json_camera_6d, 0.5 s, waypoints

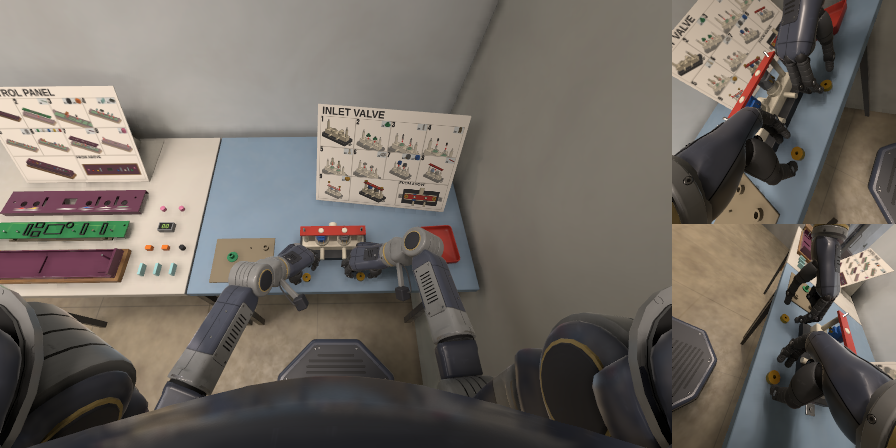R 70 139 805, -1 47 88, -98 -16 8, 36, tips 15 21 124, 24 73 126, 6 72 125, -10 40 65, -22 39 59. L -85 135 795, 1 47 88, -61 70 -37, 37, tips 14 -21 124, 23 -73 125, 7 -72 125, -10 -39 64, -22 -40 58. Base. Head 0 62. Camera 818, 0 -47 -88
{"right": {"position": [0.070, 0.139, 0.805], "rotation": [-0.173, 0.870, -0.462, -0.985, -0.155, 0.076], "gripper": 0.036, "thumb": [0.015, 0.021, 0.124], "index": [0.024, 0.073, 0.126], "middle": [0.006, 0.072, 0.125], "ring": [-0.010, 0.040, 0.065], "little": [-0.022, 0.039, 0.059]}, "left": {"position": [-0.085, 0.135, 0.795], "rotation": [0.793, 0.535, -0.292, -0.610, 0.701, -0.370], "gripper": 0.037, "thumb": [0.014, -0.021, 0.124], "index": [0.023, -0.073, 0.125], "middle": [0.007, -0.072, 0.125], "ring": [-0.010, -0.039, 0.064], "little": [-0.022, -0.040, 0.058]}, "base": [0.000, 0.000, 0.000], "head": [0.000, 1.081]}

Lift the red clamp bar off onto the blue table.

{"right": {"position": [0.070, 0.115, 0.760], "rotation": [-0.424, 0.783, -0.454, -0.905, -0.380, 0.190], "gripper": 0.036, "thumb": [0.015, 0.021, 0.125], "index": [0.024, 0.073, 0.126], "middle": [0.006, 0.073, 0.125], "ring": [-0.010, 0.040, 0.066], "little": [-0.021, 0.039, 0.059]}, "left": {"position": [-0.085, 0.070, 0.725], "rotation": [0.930, 0.280, -0.239, -0.360, 0.828, -0.430], "gripper": 0.040, "thumb": [0.015, -0.019, 0.124], "index": [0.023, -0.075, 0.125], "middle": [0.007, -0.074, 0.125], "ring": [-0.010, -0.040, 0.066], "little": [-0.021, -0.039, 0.060]}, "base": [0.000, 0.000, 0.000], "head": [-0.003, 1.080]}
